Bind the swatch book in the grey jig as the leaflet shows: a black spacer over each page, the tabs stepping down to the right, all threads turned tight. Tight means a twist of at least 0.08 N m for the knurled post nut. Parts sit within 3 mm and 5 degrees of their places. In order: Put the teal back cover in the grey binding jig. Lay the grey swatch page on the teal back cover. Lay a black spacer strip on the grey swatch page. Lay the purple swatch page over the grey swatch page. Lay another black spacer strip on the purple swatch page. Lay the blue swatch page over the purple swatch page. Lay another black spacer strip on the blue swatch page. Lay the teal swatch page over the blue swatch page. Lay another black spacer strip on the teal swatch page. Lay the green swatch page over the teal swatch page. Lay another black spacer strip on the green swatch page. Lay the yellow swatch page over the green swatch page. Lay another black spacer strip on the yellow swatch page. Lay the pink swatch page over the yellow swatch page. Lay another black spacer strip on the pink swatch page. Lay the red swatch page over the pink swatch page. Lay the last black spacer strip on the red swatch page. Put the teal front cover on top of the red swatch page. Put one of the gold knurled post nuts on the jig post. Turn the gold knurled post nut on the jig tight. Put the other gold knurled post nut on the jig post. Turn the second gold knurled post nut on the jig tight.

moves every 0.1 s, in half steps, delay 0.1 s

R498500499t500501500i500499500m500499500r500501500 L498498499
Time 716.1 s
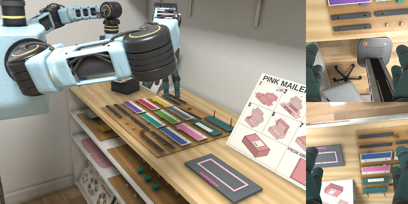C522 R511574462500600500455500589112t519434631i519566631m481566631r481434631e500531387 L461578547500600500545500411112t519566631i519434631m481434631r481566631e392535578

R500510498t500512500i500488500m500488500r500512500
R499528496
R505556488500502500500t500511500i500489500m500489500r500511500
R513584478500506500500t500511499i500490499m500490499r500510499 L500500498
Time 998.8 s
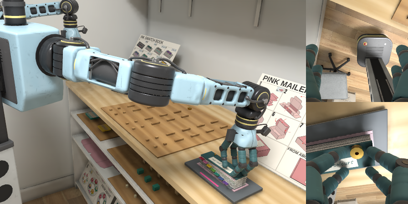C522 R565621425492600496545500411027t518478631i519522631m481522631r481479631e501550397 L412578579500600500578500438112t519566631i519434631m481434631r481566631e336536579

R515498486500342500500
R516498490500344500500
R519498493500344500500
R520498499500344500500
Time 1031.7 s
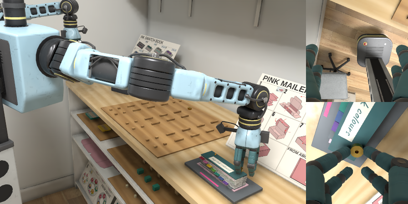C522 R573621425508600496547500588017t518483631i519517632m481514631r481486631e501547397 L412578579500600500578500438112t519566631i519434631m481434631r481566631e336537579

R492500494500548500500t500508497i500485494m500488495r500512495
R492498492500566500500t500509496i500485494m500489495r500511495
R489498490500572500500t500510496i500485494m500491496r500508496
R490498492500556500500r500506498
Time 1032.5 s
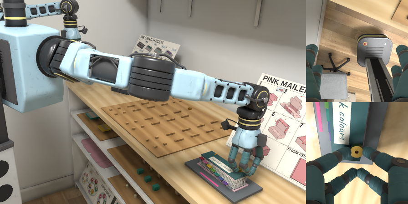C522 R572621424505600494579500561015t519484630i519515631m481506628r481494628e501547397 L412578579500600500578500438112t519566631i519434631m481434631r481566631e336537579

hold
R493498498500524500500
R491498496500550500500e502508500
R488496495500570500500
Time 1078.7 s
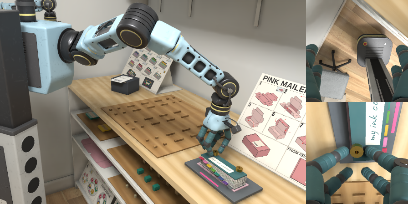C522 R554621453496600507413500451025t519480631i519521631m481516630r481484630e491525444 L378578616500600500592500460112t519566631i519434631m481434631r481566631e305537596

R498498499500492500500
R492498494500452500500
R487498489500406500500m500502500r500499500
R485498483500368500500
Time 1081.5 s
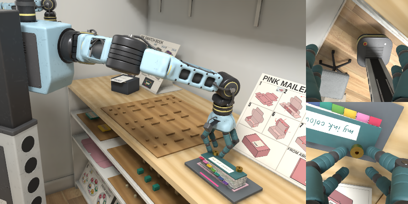C522 R559621452505600506419500559027t519478631i519522631m481522631r481479631e485543433 L378578616500600500592500460112t519566631i519434631m481434631r481566631e305537596

hold
R494498501500470500500
R496498499
hold
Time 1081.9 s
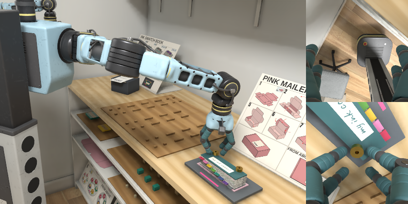C522 R557621453501600508401500513027t519478631i519522631m481522631r481479631e484545433 L378578616500600500592500460112t519566631i519434631m481434631r481566631e305537596

hold
hold
Rt500506500i500495500m500495500r500504500
hold
R500500500t500506500i500495500m500495500r500504500
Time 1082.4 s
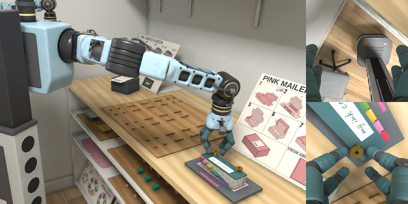C522 R557621453501600508401500512023t519481631i519520631m481520631r481480631e484544433 L378578616500600500592500460112t519566631i519434631m481434631r481566631e305537596

Ri500495500m500495500r500504500
Rt500502499i500498499m500498499r500501500
Rt500505498i500493497m500495498r500505498
Rt500508496i500489495m500491496r500509496
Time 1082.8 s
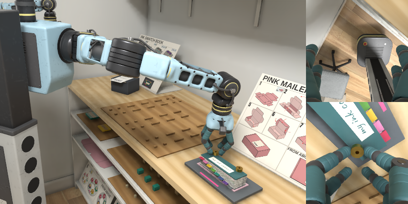C522 R557621453501600508401500512016t519484631i519517631m481515631r481484631e485545433 L378578616500600500592500460112t519566631i519434631m481434631r481566631e305537596

Rt500509497i500487495m500490496r500511496
Rm500492497
hold
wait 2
R498498499500508500500
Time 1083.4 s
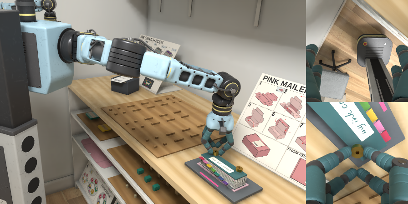C522 R557621453501600508401500512014t519486631i519516630m481506627r481493627e485545433 L378578616500600500592500460112t519566631i519434631m481434631r481566631e305537596

R503498497500548500500
R511498495500594500500t500507497i500488496m500499500r500501500
R514498490500632500500e498492500
R515498486500652498500t500507498m500499500
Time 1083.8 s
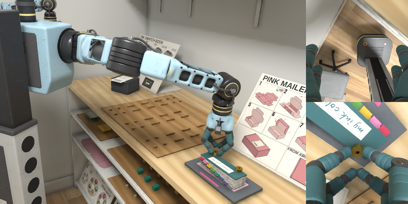C522 R558621453503600508408500538011t518487630i519514630m481506627r481493627e485544433 L378578616500600500592500460112t519566631i519434631m481434631r481566631e305537596

R511498481498660500500t500505499i500494498m500502501r500498501
R509498477498664500500m500501501
R504498476500664500500i500496499m500502501r500497501
R500498477500664498500t500503499i500497499m500503501r500496501
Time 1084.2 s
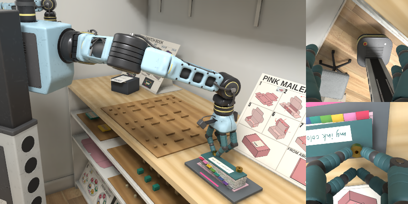C522 R560621450507600502467500594009t518488631i519512630m481507628r481492628e485542434 L378578616500600500592500460112t519566631i519434631m481434631r481566631e305537596

R494498477500664498500t501502500i500498500m500504502r500496502
R490498478500664498500t501501500i500499500m500505502r500496502
R486498479500666500500
R483498482500666500500i500499500m500503501r500497501
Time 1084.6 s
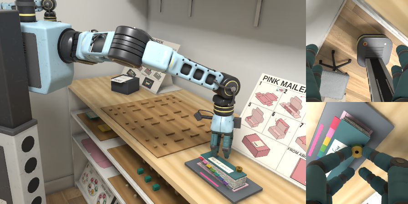C522 R560621446507600496551500586010t519487631i519513631m481511630r481488630e486538435 L378578616500600500592500460112t519566631i519434631m481434631r481566631e305537596

R478498487500664500500t500501500i500500499m500503501
R477498491498664500500i501500500e506486509
R475498498498664500500r500498500
R476500502498664500500t500501499
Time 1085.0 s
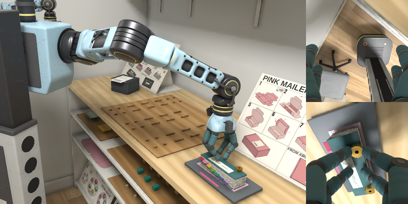C522 R557621444501600492599500517012t519487631i519514631m481514631r481486630e487535437 L378578616500600500592500460112t519566631i519434631m481434631r481566631e305537596

R477500506498664499500
R478500510500664498500
R479498516500664498500t500503499i500497499m500498499r500502499
R484498517500664500500t500505499i500493498m500494498r500506499
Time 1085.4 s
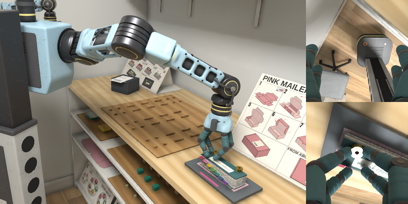C522 R553621445495600494576500435013t518486631i519515631m481514631r481485630e488532438 L378578616500600500592500460112t519566631i519434631m481434631r481566631e305537596

R489498519500664500500t500507498i500490497m500492497r500508498
R493498522500664500500
R500498523500664500500t500506498i500492497m500498499r500502499
R504498522500664500500t500504499i500494498m500502501r500499501
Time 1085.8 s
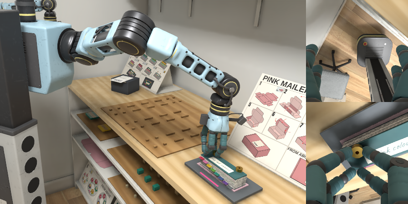C522 R552621449492600500500500400009t518488631i519513631m481507628r481491629e489530440 L378578616500600500592500460112t519566631i519434631m481434631r481566631e305537596

R509498520500664500500t500502499i500496498r500497501
R511498518500656500500t500502500i500497499m500504502
R509498512500616500500r500497501
R503498505500570500500t500502500i500497499m500503501r500497501
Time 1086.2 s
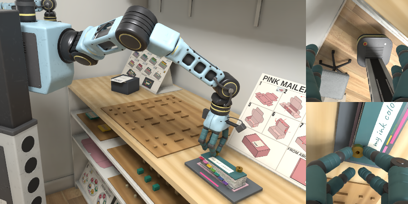C522 R554621452495600506425500434012t518487631i519515631m481510630r481489630e491527443 L378578616500600500592500460112t519566631i519434631m481434631r481566631e305537596

hold
R498500500
Rm500501500
Rr500499500
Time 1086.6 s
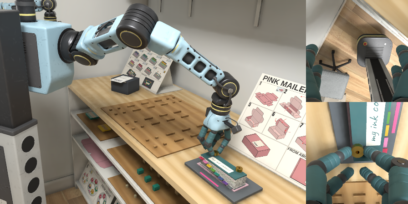C522 R554621453496600507413500451015t518486632i519517632m481512630r481487630e491526444 L378578616500600500592500460112t519566631i519434631m481434631r481566631e305537596

Rt500502499i500497499
Rt500501500i500499500
Rt500499500i500501500m500501500
Rt500496500i500504500m500503500r500497500
Rt500494500i500506500m500505500r500495500
Rt500492499i500509500m500507500r500494500
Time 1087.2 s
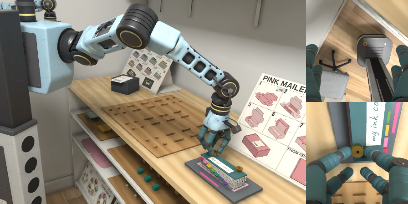C522 R554621453496600507413500451016t518484632i519517631m481513630r481486630e491526444 L378578616500600500592500460112t519566631i519434631m481434631r481566631e305537596

R498498499t500495500i500509500m500506501r500495501
Rt500498500i500508500m500505501
R497498497500492500500t500500499
R492498494500452500500t500501499i500501500
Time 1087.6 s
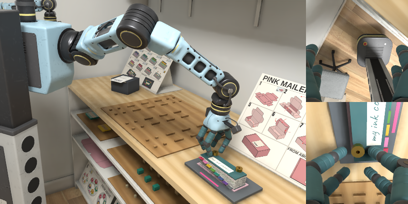C522 R554621453496600507413500451031t518478632i519525631m481520631r481480631e491526444 L378578616500600500592500460112t519566631i519434631m481434631r481566631e305537596

R487498489500404500500i500495500r500499500
R485498483502366500500
R486498479502346500500
R490496478502340500500
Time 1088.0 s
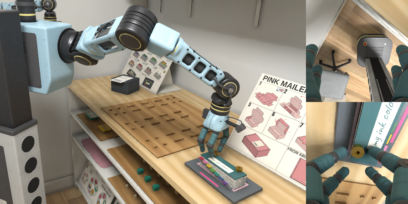C522 R553621451494600505437500422029t518478631i519524631m481521631r481479631e490527442 L378578616500600500592500460112t519566631i519434631m481434631r481566631e305537596

R494496477500338500500
R500496477500336500500
R504498476500336500500
R509498477500336500500
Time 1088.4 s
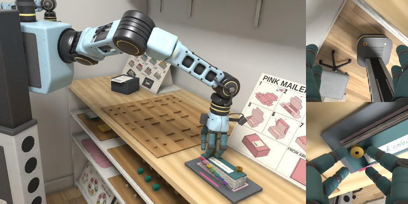C522 R552620448492600499517500401027t518478631i519522631m481521631r481479631e489530440 L378578616500600500592500460112t519566631i519434631m481434631r481566631e305537596

R513498480500336500500
R517498485500336500500
R520498489500336500500
R521498495500336500500
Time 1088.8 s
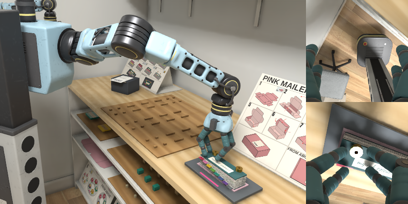C522 R554620445496600493586500450027t518478631i519522631m481521631r481479631e488532438 L378578616500600500592500460112t519566631i519434631m481434631r481566631e305537596

R521498501500336500500
R520498505500336500500
R519498510500336500500
R516498514500336500500
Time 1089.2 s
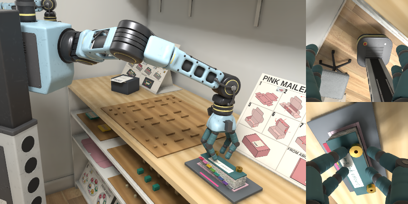C522 R558620444503600492594500534027t518478631i519522631m481521631r481479631e487535437 L378578616500600500592500460112t519566631i519434631m481434631r481566631e305537596

R513500517502336500500
R507500521502336500500
R504500522502336500500
R498500523500336500500
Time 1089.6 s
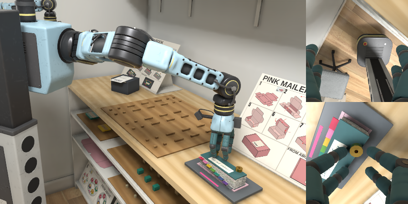C522 R560620447507600497535500594027t518478631i519522631m481521631r481479631e486538435 L378578616500600500592500460112t519566631i519434631m481434631r481566631e305537596

R493500522500336498500
R487500522500336498500
R484498519502336500500
R479498514502336500500
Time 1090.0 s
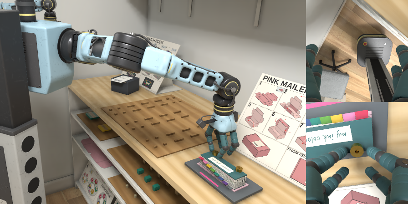C522 R560621451507600504451500587027t518478631i519522631m481521631r481479631e485542434 L378578616500600500592500460112t519566631i519434631m481434631r481566631e305537596

R478498510502344500500
R483500506500384500500
R488498503500430500500
hold
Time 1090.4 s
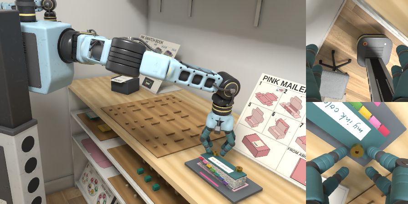C522 R557621453502600508403500524027t518478631i519522631m481521631r481479631e484544433 L378578616500600500592500460112t519566631i519434631m481434631r481566631e305537596

hold
hold
hold
Rt500504500i500495500m500495500r500505500
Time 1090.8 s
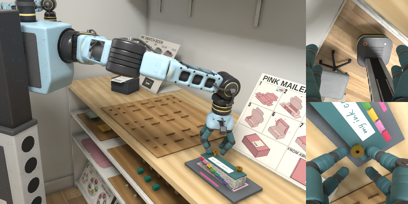C522 R557621453501600508401500510027t518478631i519522631m481521631r481479631e485545433 L378578616500600500592500460112t519566631i519434631m481434631r481566631e305537596

hold
Rt500504500i500495500m500495500r500505500
Rt500504500i500495500m500496500r500504500
Rt500502500i500497499m500496499r500504499
Rt500504498i500492497m500492497r500508497
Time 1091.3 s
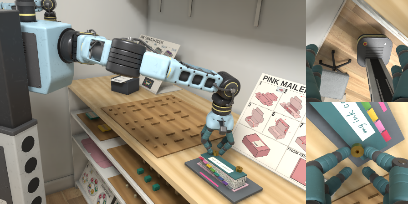C522 R557621453501600508401500511017t518484631i519517631m481516631r481484631e485545433 L378578616500600500592500460112t519566631i519434631m481434631r481566631e305537596

Rt500507497i500488495m500488495r500512495
Ri500488495
R500498498500508500500t500507498i500488496m500492497r500508497
R505498497500548500500
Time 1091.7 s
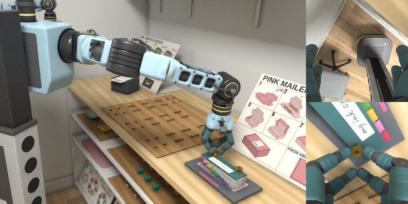C522 R557621453501600508401500511014t518485630i519515630m481507628r481493628e485545433 L378578616500600500592500460112t519566631i519434631m481434631r481566631e305537596

R511498493500596500500
R514498490500634498500e502490501
R515498486500654498500m500496498r500504498e502490501
R514498482500660498500
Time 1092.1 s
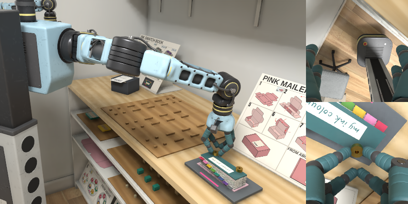C522 R558621453503600507411500547014t518485630i519515631m481506628r481494628e485544433 L378578616500600500592500460112t519566631i519434631m481434631r481566631e305537596

R509498479500662500500
R505498478500664500500
R500498477500664500500
R494498477500664500500
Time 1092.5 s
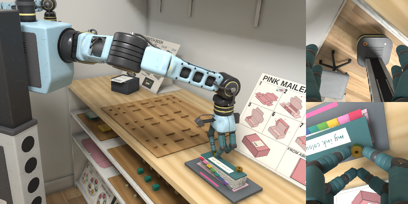C522 R561621449508600501487500599014t518485630i519515631m481506628r481494628e485541434 L378578616500600500592500460112t519566631i519434631m481434631r481566631e305537596

R490498478500664500500
R484498479500664500500
R481498482498666500500
R478498487498666500500
